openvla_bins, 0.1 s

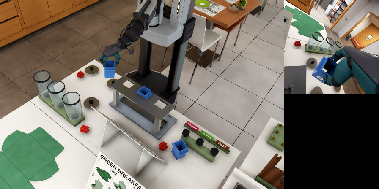R -185 -174 1509, -14 65 74, -97 6 -24, 51, tips 15 15 122, 23 82 124, 6 80 123, -8 28 64, -17 31 57. Base. Camera 2067, 6 -68 -73

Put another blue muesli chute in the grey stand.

139 130 125 130 117 119 99 128 128 128 128 128 128 128 128 128 128 128 128 128 128 128 128 128 128
